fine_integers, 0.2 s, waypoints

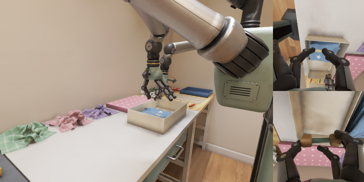R 501 -217 126, 10 2 -99, -17 98 0, 105, tips 0 -55 145, 23 51 147, 0 68 145, -23 1 145. L 392 108 185, -1 -8 -100, 100 0 -1, 17, tips 0 18 145, 23 -102 129, 0 -17 147, -23 -102 129. Base. Camera 64 754 352, 54 -82 -19, -83 -55 5
50123,-21703,12649,-2660,30289,95,10495,0,-5510,14494,2303,5145,14724,0,6755,14531,-2303,112,14459,39180,10809,18501,21814,21900,-971,1735,0,1842,14466,2303,-10243,12903,0,-1663,14671,-2303,-10235,12930,0,0,0

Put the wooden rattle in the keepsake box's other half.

50490,-20504,11609,-1076,30388,6,8996,0,-4308,14580,2303,5205,14720,0,4859,14830,-2303,101,14461,39191,10800,18506,21811,21897,-980,1769,0,1892,14480,2303,-10210,12923,0,-1629,14678,-2303,-10251,12934,-1,-1,-3
